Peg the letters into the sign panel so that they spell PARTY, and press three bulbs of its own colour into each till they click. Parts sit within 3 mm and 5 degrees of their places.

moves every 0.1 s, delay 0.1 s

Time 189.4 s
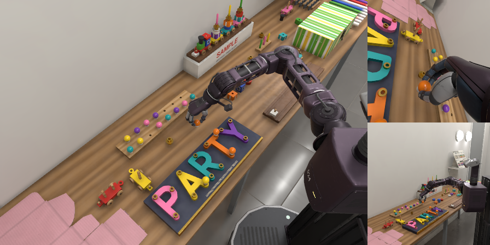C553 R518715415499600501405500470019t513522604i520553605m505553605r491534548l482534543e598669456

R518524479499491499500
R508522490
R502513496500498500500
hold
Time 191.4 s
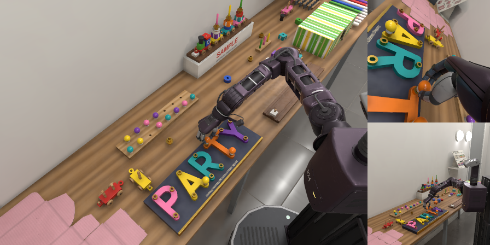C553 R527729406500600500410500457019t513522604i520553605m505553605r491535547l482535543e599672456

hold
hold
R500502499
R500504499
R500506499
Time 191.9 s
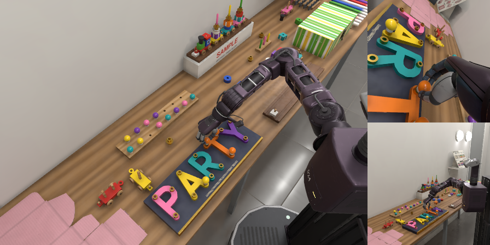C553 R526730406500600500410500457019t513522604i520553605m505553605r491535547l482535543e599672456

R501505499
R501505499
hold
hold
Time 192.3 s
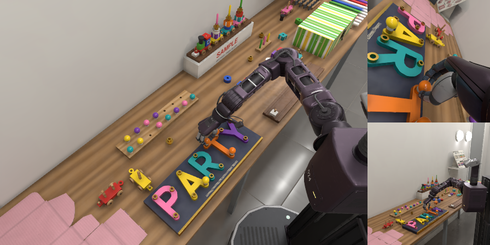C553 R527731406500600500410500457018t512523604i520553605m505553605r491535547l482535543e599672456

R500503499
R500500499
R500497499
R500496499
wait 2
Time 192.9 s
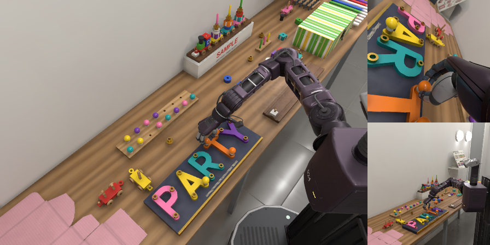C553 R526730406500600500410500457019t513522604i520553605m505553605r491535547l482535543e599672456

hold
hold
R500501499t500507498i499496499m500497499
R500502499t499500500i500499500m500499500
